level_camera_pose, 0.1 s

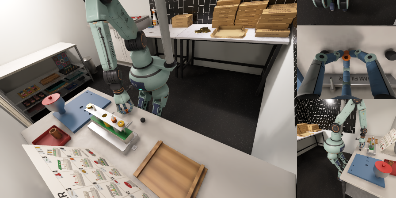R -233 568 582, 0 100 0, 41 0 -91, 16, tips 0 -16 146, 14 8 146, -14 8 146. Base. Camera 1397, -11 65 75, 99 17 0
R442642395500600500541500409016t500500500i500500500m500500500 B500500500

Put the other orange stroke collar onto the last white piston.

R442633395500600500541500409001t500507497i492495496m509495495
